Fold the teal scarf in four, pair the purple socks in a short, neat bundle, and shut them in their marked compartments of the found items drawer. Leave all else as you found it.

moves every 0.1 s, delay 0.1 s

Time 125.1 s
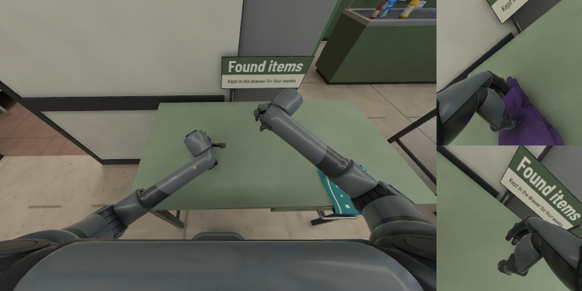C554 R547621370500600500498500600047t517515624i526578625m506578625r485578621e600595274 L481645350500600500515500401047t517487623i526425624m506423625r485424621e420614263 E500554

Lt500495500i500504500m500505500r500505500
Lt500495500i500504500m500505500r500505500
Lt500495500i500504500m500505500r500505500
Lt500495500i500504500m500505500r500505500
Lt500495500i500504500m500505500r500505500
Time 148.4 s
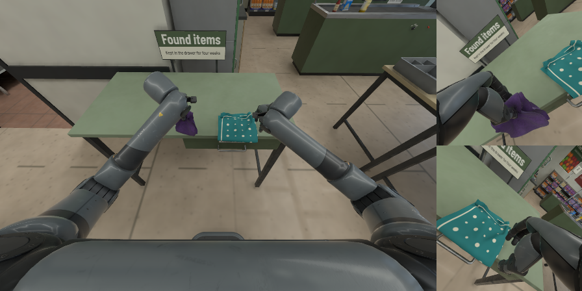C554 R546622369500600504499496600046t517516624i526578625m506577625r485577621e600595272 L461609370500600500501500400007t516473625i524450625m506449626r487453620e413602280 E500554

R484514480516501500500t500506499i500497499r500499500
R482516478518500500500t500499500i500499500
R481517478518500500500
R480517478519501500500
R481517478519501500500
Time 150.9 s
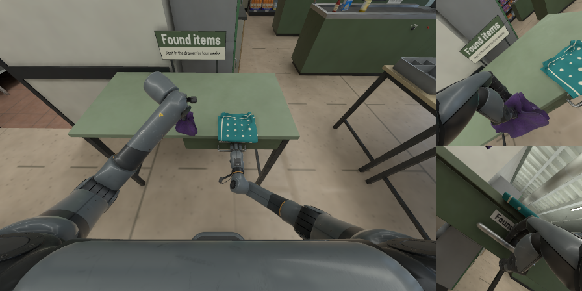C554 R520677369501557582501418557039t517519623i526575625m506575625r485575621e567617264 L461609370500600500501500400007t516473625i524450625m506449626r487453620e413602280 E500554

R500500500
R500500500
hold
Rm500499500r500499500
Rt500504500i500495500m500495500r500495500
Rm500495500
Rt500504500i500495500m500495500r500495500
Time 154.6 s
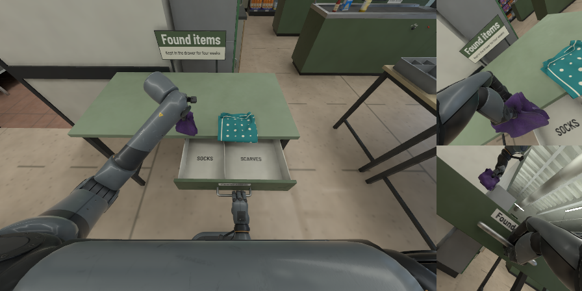C554 R519678303501557582501418557000t517544622i524553624m506548624r487554620e583616224 L461609370500600500501500400007t516473625i524450625m506449626r487453620e413602280 E500554

R499498467
R499498480
R499498491
hold
hold
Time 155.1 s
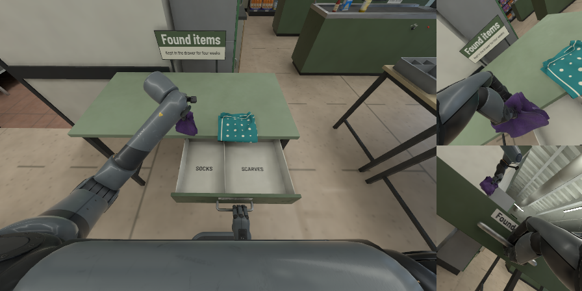C554 R519678289501557582501418557000t517544622i524553624m506548624r487554620e583614217 L461609370500600500501500400007t516473625i524450625m506449626r487453620e413602280 E500554

R499498498
Rt503520490i499486494m500494496r500498499
Rt501505498i500497499m500498499r500499500
Rt500499500i500501500m500501500r500501500
Rt500499500i500501500m500501500r500502500
Rt500499500i500501500m500502500r500502500
Rt500498500i500502500m500502500r500503500
Rt500492500i501507499m500508499r500505500
Rt500483501i501514500m500516500r499513500
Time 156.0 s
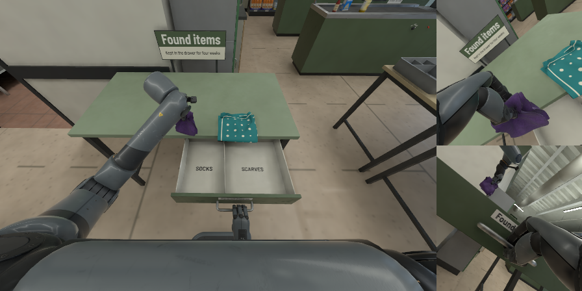C554 R519678289501557582501418557000t517541622i524556625m506551624r487557621e583614217 L461609370500600500501500400007t516473625i524449625m506449626r487453620e413602280 E500554

Rt500479501i502517500m500523500
Rt500480501i502517501m500520501r499514500
Rt500489500i501510500m500513500r499511500
hold
Rm500502500
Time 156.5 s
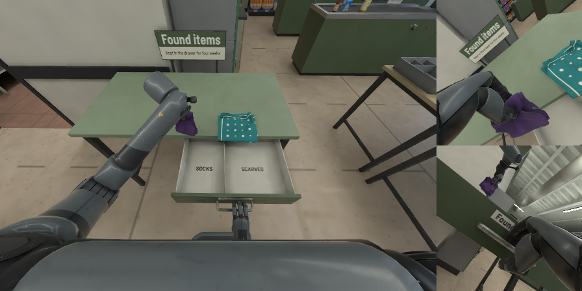C554 R518677289501557582501418557044t517517623i526577625m506577624r485575621e583614217 L461609370500600500501500400007t516473625i524449625m506449626r487453620e413602280 E500554

hold
R500498498 L503501498
R500492490 L510507493
R502484485 L518512488500501500500
R508477488499500500500 L524516484
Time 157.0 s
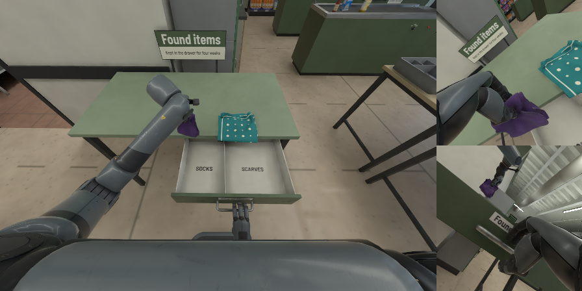C554 R519675286501557582501418557047t517515623i526578624m506579624r485578621e584613215 L464611368500600500501500400007t516473625i524449625m506449626r487453620e414603279 E500554

R516471495498500500500 L527518483500501500500
R525465504498500500500 L527520483
R531460511498500500500 L526522484500501500500
R532459514498500500500 L521527487
R531460516497500501500 L515532490501501500500
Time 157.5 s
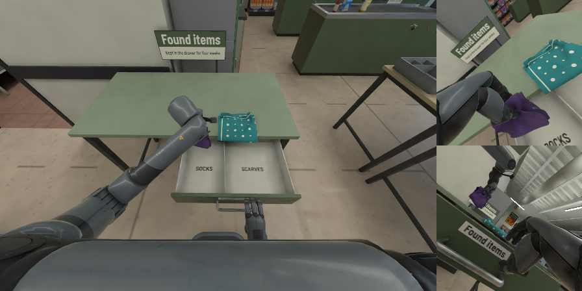C554 R530657287501561579501421561047t517515623i526578624m506579624r485578621e599601212 L478622359500600501500501400007t516473625i524449625m506449626r487453620e418608275 E500554

R531462523497499501500 L509535494502501500500
R528467532498498501500 L503537497503501500500
R521477541498497502500 L501538499503500499500e495505485
R515486548498496502500 L500538499503500499500e495504486
R511492553498496502500 L499537497505500500500e496506484
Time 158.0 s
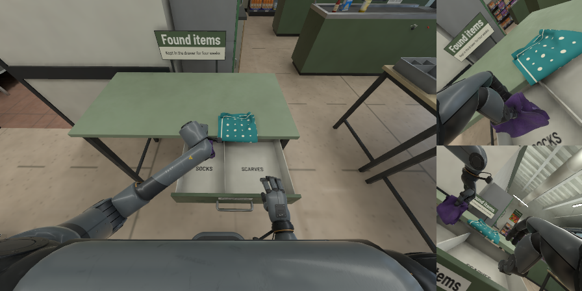C554 R544640304496566575500425566047t517515623i526578624m506579624r485578621e616584218 L481642357500600505499505400007t516473625i524449625m506449626r487453620e418612268 E500554

R508496554498496503500 L499536495507500500500e497507481
R507498553499495503500 L500532491509500499500e497506478
R507499554499495502500 L500530487510500499500e496506475
R507499553498495502500 L499528484512500500500
R506499548498496503500 L499526482514500500500
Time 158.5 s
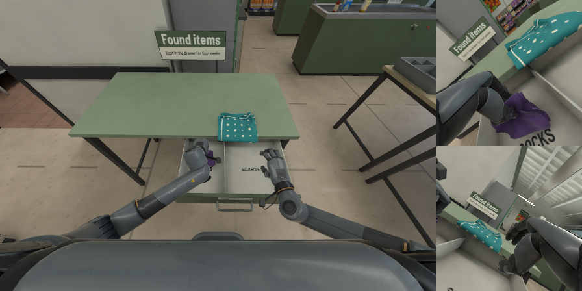C554 R548638333486568572497427568047t517515623i526578624m506579624r485578621e618584232 L481660353500598520499520402007t516473625i524449625m506449626r487453620e417615257 E500554

R504499537498497502500 L500522482512501499500
R503500525499498501500 L500519482510501499500
R502500512 L499515484508500500500
L500514484506500500500m500516491
R500500500500500500500 L500512485505500500500
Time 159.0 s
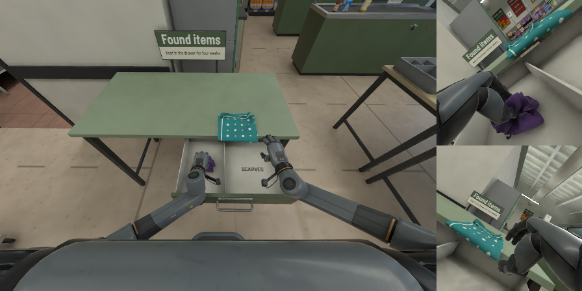C554 R550638348482569570496428570047t517515623i526578624m506579624r485578621e617586241 L481670344500593538499538408007t516472624i524449625m506448626r487453620e416618243 E500554

L500511487504500500500
L500506493
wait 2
Rt500499500i500501500m500501500r500501500
Rt500493500i501507500m500506500r499507500 Lt505463485i499517492m500508494r500497500
Rt500488500i501512500m500512500r499512500 Lt502490497i501488502m500485500r498481503
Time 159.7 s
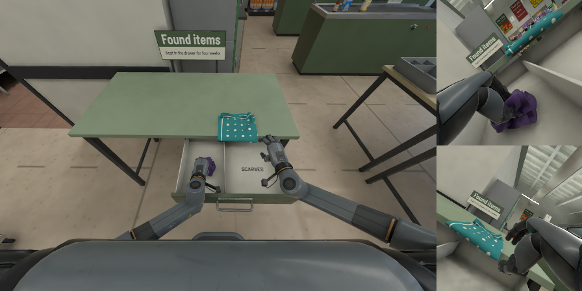C554 R550638348482569570496428570047t517515623i526578624m506579624r485579621e617586241 L481674340500591542499542409007t516472624i524449625m506448627r487453620e416618239 E500554

Rt500488500i501511500m500511500r499511500 Lt501519500i503467501m500470500r497464502
Lt501528500i503468500m500469499r497465500
Lt501533499i502475497m500476498r498476498
Lt500516498i501486497m500486497r499489498
Lt500504499i501494498r499494499
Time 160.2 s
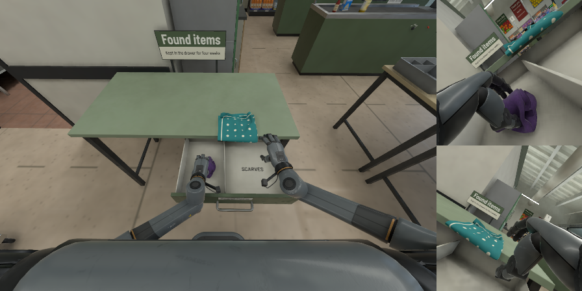C554 R550638348482569570496428570072t517502623i528591624m506591624r483591621e617586241 L481674340500591542499542409063t517494624i527415626m506415626r484414622e416618239 E500554

Lm500498500
L500493498498500500500e496498501
L500483495496500500500t500499500
L500477493495500500500
L500474493494500500500
